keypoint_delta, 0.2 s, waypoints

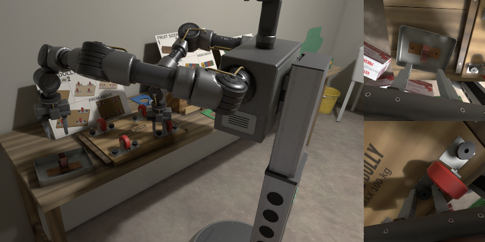R -81 709 1170, 0 100 0, 100 0 9, 31. L -442 578 926, 0 100 0, 86 0 52, 52. Base. Camera 751, 2 48 88, 100 -4 0

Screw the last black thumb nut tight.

R500500500511500472488500527 L499500500501499501502500500 B500500500
